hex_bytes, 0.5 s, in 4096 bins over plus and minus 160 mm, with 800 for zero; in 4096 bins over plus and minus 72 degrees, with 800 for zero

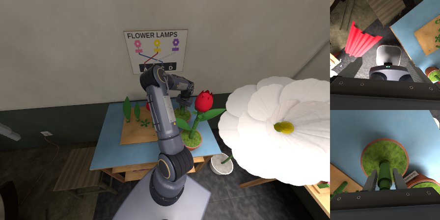R 141 644 580, 0 100 -1, 85 -1 -52, 37. L -440 267 94, 0 100 0, 57 0 82, 110. Base. Head -55 48. Camera 804, 0 75 66, 100 0 0

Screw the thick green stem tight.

8037FA80980480E1F0A99800800800800800800000800800800800800
